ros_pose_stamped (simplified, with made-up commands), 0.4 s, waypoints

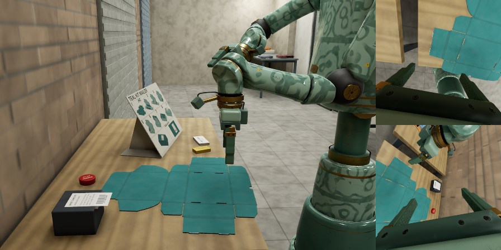R 437 23 381, 56 65 -52, 39 35 85, 110. L 417 231 223, 0 0 -100, 0 -100 0, 110. Base. Camera 476 1043 525, 6 -96 -27, -100 -6 0
right_pose: {position: {x: 0.4371, y: 0.0232, z: 0.3813}, orientation: {x: 0.332, y: 0.806, z: 0.465, w: 0.154}}
right_gripper: {position: 0.1100}
left_pose: {position: {x: 0.4168, y: 0.2311, z: 0.2232}, orientation: {x: 1.000, y: 0.000, z: -0.001, w: 0.000}}
left_gripper: {position: 0.1100}
base: {forward: 0.0000, left: 0.0000, turn_left: 0.000}

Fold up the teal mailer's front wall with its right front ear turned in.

right_pose: {position: {x: 0.3966, y: -0.0137, z: 0.3442}, orientation: {x: 0.556, y: 0.761, z: 0.333, w: 0.032}}
left_pose: {position: {x: 0.4168, y: 0.2310, z: 0.2232}, orientation: {x: 1.000, y: 0.000, z: -0.001, w: 0.000}}
